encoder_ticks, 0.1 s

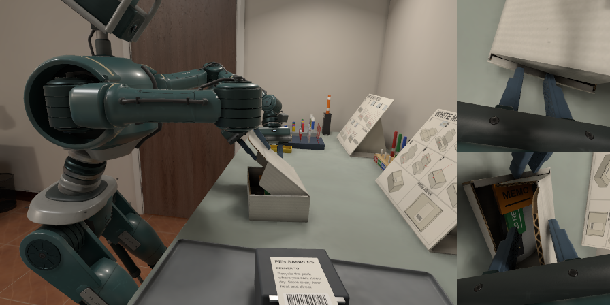R joints 90 11 -90 112 52 -97 9, 446 29 946, 63 0 -78, 78 0 63, 40. L joints 104 37 -120 90 127 -50 -55, 507 104 880, 0 -49 -87, -100 -1 0, 27. Torso joints 332. Base. Camera 320 -783 1165, 4 96 -27, 100 -4 1
3075,2171,1020,3327,2638,943,2153,40,3235,2467,688,3068,3498,1478,1424,27,332,0,0,2048

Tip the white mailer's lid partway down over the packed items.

3057,2172,1002,3310,2622,963,2147,39,3227,2460,682,3064,3492,1483,1425,28,331,0,0,2048
